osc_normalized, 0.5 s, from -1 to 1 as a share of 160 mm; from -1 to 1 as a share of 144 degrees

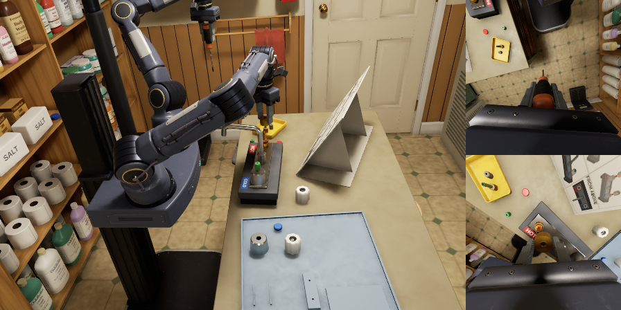R 422 136 197, 0 0 -100, 69 -72 0, 38. L 189 490 381, 0 -1 -100, -94 34 -1, 29. Base. Camera 489 -1052 867, -14 81 -57, 99 10 -10

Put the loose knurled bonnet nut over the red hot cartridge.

[-0.045, 0.057, -0.182, 0.000, 0.000, 0.058, 1.00, 0.000, -0.002, 0.001, 0.000, 0.000, 0.000, 1.00, 0.000, 0.000, 0.000]
